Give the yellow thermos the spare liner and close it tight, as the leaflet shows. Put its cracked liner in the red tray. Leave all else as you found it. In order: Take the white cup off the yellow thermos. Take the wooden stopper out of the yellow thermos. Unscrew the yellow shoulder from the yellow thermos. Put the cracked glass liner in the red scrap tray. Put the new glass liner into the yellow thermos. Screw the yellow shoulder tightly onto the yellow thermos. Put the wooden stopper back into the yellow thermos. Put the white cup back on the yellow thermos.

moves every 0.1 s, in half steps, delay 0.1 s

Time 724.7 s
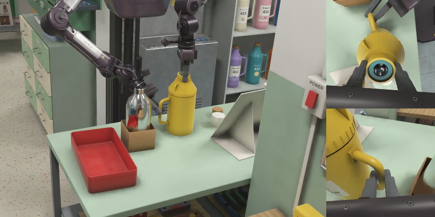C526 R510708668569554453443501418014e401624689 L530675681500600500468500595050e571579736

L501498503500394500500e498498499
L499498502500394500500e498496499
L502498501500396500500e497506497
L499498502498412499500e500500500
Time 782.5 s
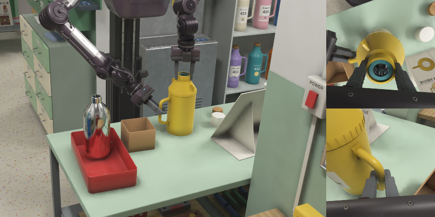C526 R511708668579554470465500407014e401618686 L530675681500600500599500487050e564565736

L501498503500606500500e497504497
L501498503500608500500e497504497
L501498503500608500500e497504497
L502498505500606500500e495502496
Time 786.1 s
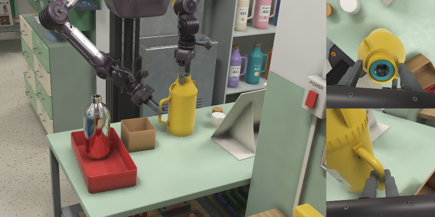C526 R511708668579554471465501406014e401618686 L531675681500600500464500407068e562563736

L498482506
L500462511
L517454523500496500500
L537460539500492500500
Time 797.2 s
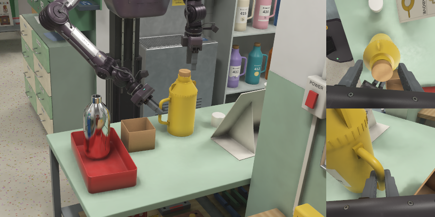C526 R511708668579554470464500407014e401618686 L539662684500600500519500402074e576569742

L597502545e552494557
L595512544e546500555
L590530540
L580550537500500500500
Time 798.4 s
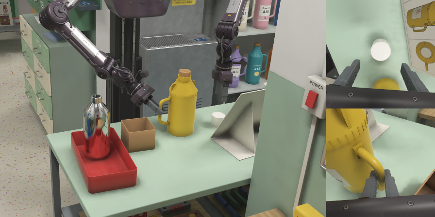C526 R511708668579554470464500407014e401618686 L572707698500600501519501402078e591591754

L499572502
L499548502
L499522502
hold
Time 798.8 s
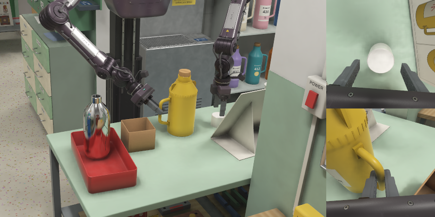C526 R511708668579554470464500407014e401618686 L572719698500600500519500402078e588598751

L499498502
hold
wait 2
L499514504
L499532504
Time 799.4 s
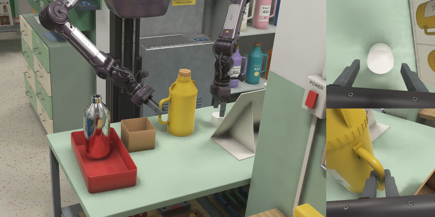C526 R511708668579554470464500407014e401618686 L572720698500600500519500402078e588599751

L499544502
L500546500
L499542502
L499534502
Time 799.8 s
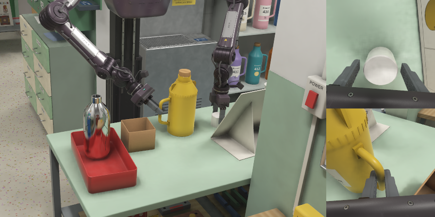C526 R511708668579554470464500407014e401618686 L572729698500600500519500402078e585604749

L501518503
L499506502
hold
L499498504500500500467
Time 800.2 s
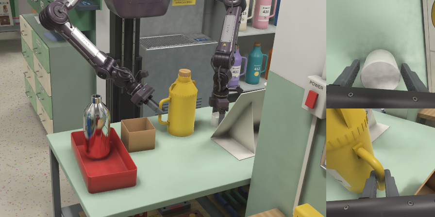C526 R511708668579554470464500407014e401618686 L572733698500600500519500402078e583608748

hold
L501498503
hold
hold
hold
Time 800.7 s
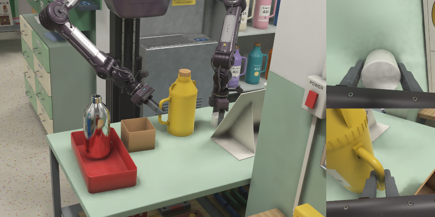C526 R511708668579554470464500407014e401618686 L572733698500600500519500402059e583608748

hold
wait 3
L499478502
L499456502
L501428503
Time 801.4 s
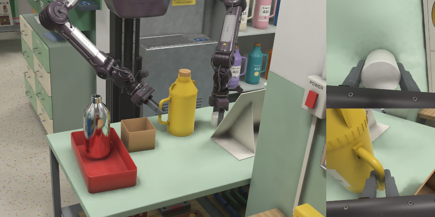C526 R511708668579554470464500407014e401618686 L572731698500600500518500402058e584607749

L501406504
L499394502e522430516
L499392502
L499390502
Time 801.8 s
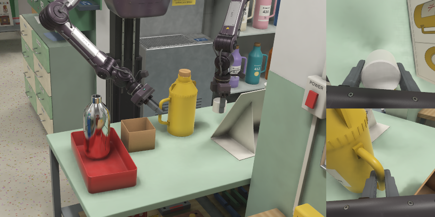C526 R511708668579554470464500407014e401618686 L572709698500600500518500402058e591590754

L499390502
L496390501
L488394498
L472398490
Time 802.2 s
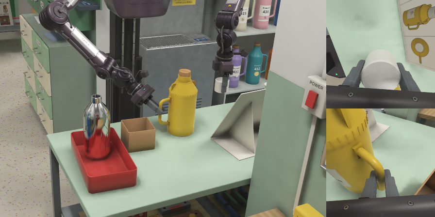C526 R511708668579554470464500407014e401618686 L571685697500600500519500402058e593578759

L455404484
L437420475
L422438470
L411458464e450478444
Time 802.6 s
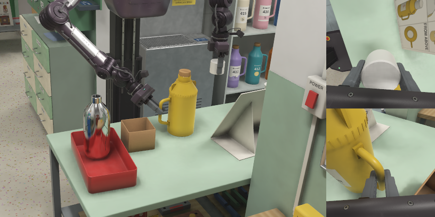C526 R511708668579554470464500407014e401618686 L560666693500600500519500402058e588570755

L403474461
L404488459
L409496463
L427498472
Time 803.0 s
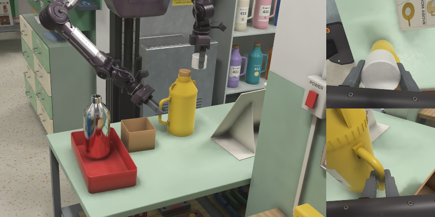C526 R511708668579554470464500407014e401618686 L539661684500600501519501402058e575568742

L451500483e459496473
L477498494
hold
hold
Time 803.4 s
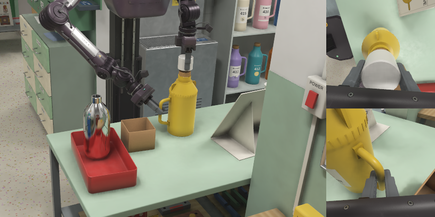C526 R511708668579554470464500407014e401618686 L530661680500600500519500402058e570567738

L503500503
L501502503
L501510504
L502522505
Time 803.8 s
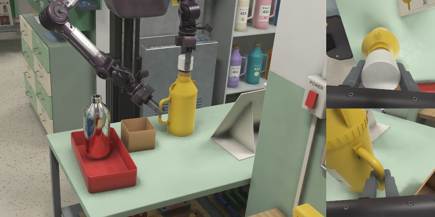C526 R511708668579554470464500407014e401618686 L530662680500600500519500402058e570568738

L503530503
L501532503
L499534502
L501534503
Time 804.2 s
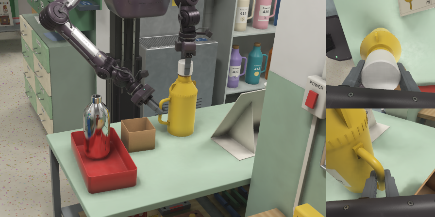C526 R511708668579554470464500407014e401618686 L530669680500600500519500402058e570572737

L501530504
L501526504
L501524503
L501524503
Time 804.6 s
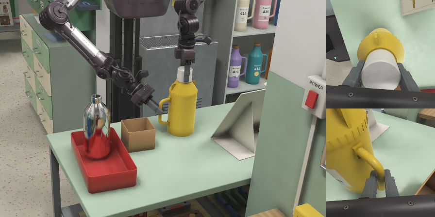C526 R511708668579554470464500407014e401618686 L530674680500600500519500402058e569575736

L501526503
L501522503
L501512503
L503502503
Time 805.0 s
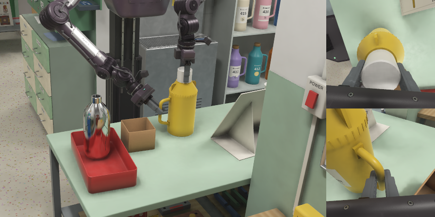C526 R511708668579554470464500407014e401618686 L530675680500600500519500402058e569575736

L501498503
hold
L501498504
hold
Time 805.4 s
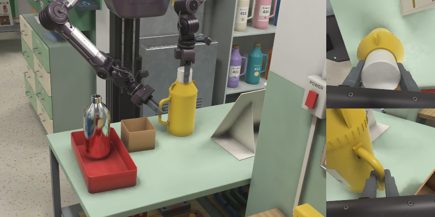C526 R511708668579554470464501407014e401618686 L530674680500600500519500402058e569575736

R499498502498500499521 L501498503500500500522
hold
hold
hold
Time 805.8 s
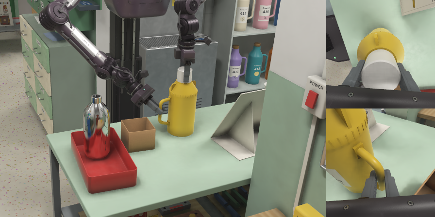C526 R511708668579554470464500407027e401618686 L530674680500600500519500402065e569575736

L501500504
hold
R499498504 L501496504
R488490509 L501482504
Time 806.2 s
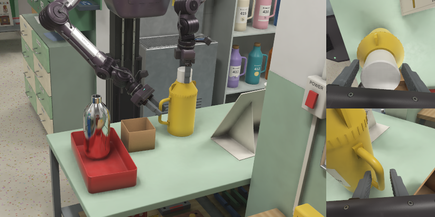C526 R511707668579554470464500407035e401618686 L530675680500600500519500402080e570575736

R474480512 L501462504
R460470518 L502436507
R450464522 L508420513
R445460523 L526432541
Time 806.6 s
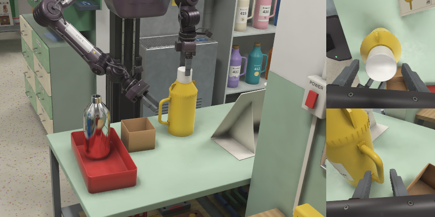C526 R502702671579554470464500407035e392613689 L531662681500600500519500402080e571568739

R450462522 L546458567e547462553
R461470520 L555476579e549458564
R471476515 L554484576
R484486509 L541490559
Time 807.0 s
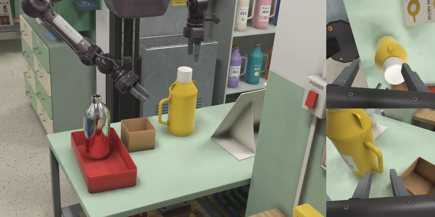C526 R493695675579554470464500407035e382607694 L541655696500600500519500402080e583560753

R495496502 L526494539
L512496519
L504498508
hold
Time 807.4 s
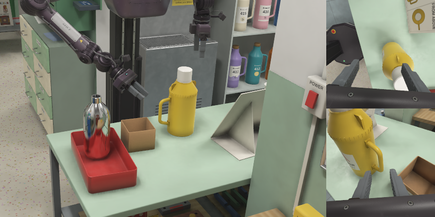C526 R492695675579554470464500407035e381607695 L545654701500600500519500402080e586560758

hold
hold
hold
hold
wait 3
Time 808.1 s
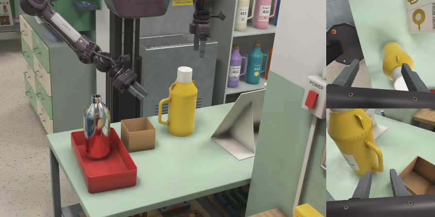C526 R492695675579554470464500407035e381607695 L545654701500600500519500402080e586560758

R501498504
hold
hold
hold
hold
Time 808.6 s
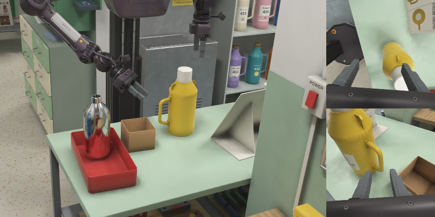C526 R492695676579554470464500407035e381607695 L545654701500600500519500402080e586560758

hold
hold
hold
hold
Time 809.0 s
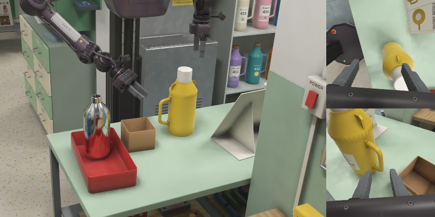C526 R492695675579554470464500407035e381607695 L545654701500600500519500402080e586560758

hold
hold
hold
hold
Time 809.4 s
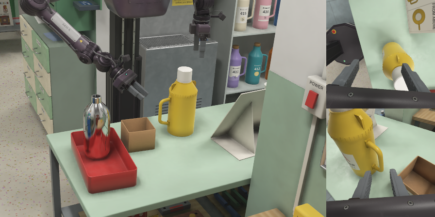C526 R492695675579554470464500407035e381607695 L545654701500600500519500402080e586560758

done
